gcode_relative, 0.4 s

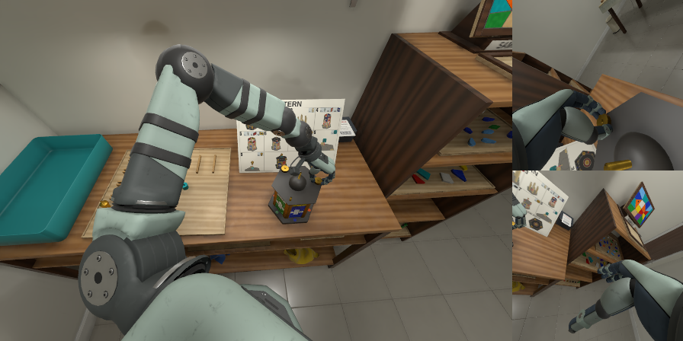R 404 -252 422, 1 0 -100, 100 0 1, 81, tips 13 -10 103, 18 89 104, 3 90 105, -11 90 102. L 521 63 167, 1 1 -100, -41 91 0, 17, tips 14 -25 104, 19 -54 105, 6 -55 105, -8 -34 49. Base. Head 33 53. Camera 116 41 684, 51 33 -80, 55 -84 0

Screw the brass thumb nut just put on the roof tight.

T2 G91 G1 X0.0 Y1.0 Z0.1 A-0.2 B-0.1 C-43.9 S2.4
T2 M100 (ring) 0.0 -1.0 -0.6
